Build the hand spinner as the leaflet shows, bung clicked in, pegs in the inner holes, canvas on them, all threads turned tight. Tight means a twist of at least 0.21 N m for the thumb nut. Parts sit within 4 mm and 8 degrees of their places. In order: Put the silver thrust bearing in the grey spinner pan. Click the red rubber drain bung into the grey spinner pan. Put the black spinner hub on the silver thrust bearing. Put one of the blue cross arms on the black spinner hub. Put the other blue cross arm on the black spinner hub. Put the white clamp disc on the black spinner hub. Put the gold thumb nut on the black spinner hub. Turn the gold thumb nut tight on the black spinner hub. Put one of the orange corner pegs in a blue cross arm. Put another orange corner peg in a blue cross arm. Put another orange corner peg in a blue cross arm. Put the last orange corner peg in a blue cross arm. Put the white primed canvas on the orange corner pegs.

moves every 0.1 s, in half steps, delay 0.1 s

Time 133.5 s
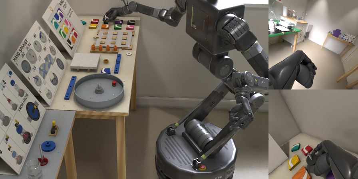C535 R457784865426557464456500590024t515519624i515571625m506543568r491540561l479540555e567758815 L599751539434557451440500580000t521456581i517452624m506456574r490459566l478461560e672759624

Rm500500497r499500497l500500498
R498494498
R498488498m500501497r500501498l500501498
R498476494
R499464484
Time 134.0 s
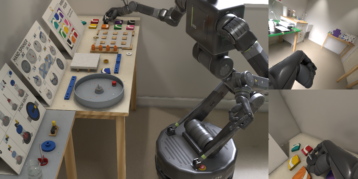C535 R456783865426557464456500590024t515519624i515571625m506544565r490540558l479540552e567758815 L599751539434557451440500580000t521456581i517452624m506456574r490459566l478461560e672759624

R501456466500498500500m500501499r499501499l500501499
R501454440
R499458416500496500500
R498462398500494500500r500502499
R497468385500492500500
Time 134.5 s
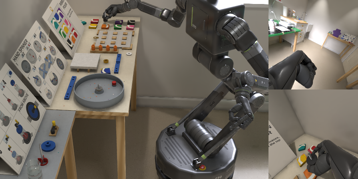C535 R457774855427557463455500589025t515519624i515571625m506545563r490542556l478542551e572760814 L599751539434557451440500580000t521456581i517452624m506456574r490459566l478461560e672759624

R500472382
R500476380500494500500
R498478379500494500500e509528465
R498482379498492500500
R498484379498492500500
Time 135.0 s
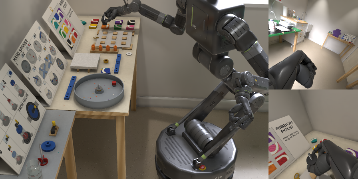C535 R457768826428557460451499587025t515519624i515571625m506545563r490543556l478542551e575768805 L599751539434557451440500580000t521456581i517452624m506456574r490459566l478461560e672759624

R500486380500492500500
R500486382500494500500
R500488380500494500500
R498488379500494500500e484524453
R498488379500494500500e482520452
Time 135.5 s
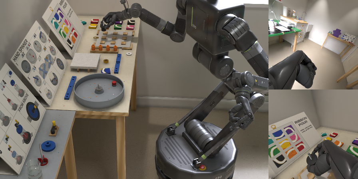C535 R458764793430557456447500585025t515519624i515571625m506545563r490543556l478542551e572777790 L599751539434557451440500580000t521456581i517452624m506456574r490459566l478461560e672759624

R498488379500494500500
R500490380500492498500
R500492382500492498500
R498492379498494500500
R498492381498494500500e477512440
